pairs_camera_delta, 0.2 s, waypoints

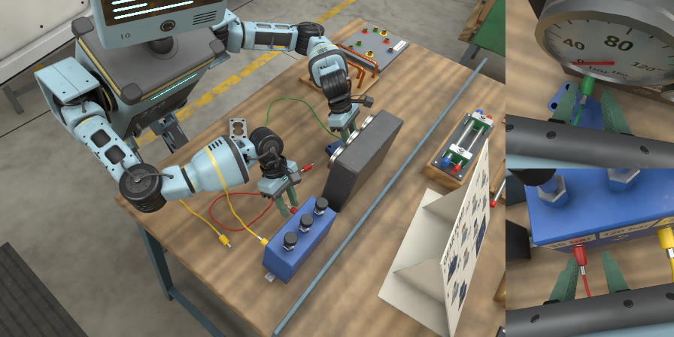R 100 106 1003, 33 80 50, -65 57 -50, 34. L 319 -87 1176, 39 77 50, -58 63 -52, 34. Base. Camera 928, 6 -61 -79

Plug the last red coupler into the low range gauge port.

R: position x=-38 y=+5 z=-34 rotation rx=+1.2 ry=-1.8 rz=+0.8 | L: position x=-18 y=-11 z=-18 rotation rx=+2.5 ry=-4.5 rz=-10.2 | base forward=+0 left=+0 turn_left=+0.0
